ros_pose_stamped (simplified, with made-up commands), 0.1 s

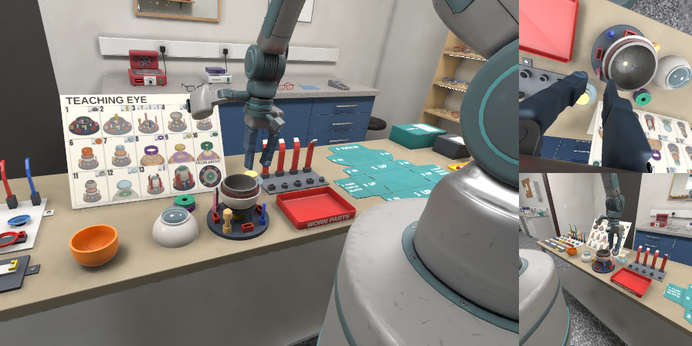R 560 47 146, 0 6 -100, 2 100 6, 30. Base. Camera -77 342 481, 79 -40 -46, -41 -91 8
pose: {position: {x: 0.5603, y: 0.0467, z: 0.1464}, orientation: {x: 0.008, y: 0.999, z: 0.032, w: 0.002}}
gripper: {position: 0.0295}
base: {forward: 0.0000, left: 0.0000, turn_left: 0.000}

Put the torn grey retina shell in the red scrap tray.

pose: {position: {x: 0.5263, y: 0.0540, z: 0.1464}, orientation: {x: 0.008, y: 1.000, z: 0.027, w: -0.003}}
gripper: {position: 0.0158}
base: {forward: 0.0002, left: -0.0002, turn_left: 0.000}
